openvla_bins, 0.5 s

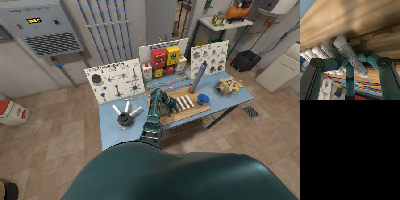R 188 49 879, 38 24 90, -77 -46 45, 17, tips 0 -13 148, 22 13 153, -11 6 148. Base. Head -26 55. Camera 1640, 0 -57 -82

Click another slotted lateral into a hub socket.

128 120 117 128 128 128 30 128 132 125 122 124 120 134 125 121 128 128 128 128 128
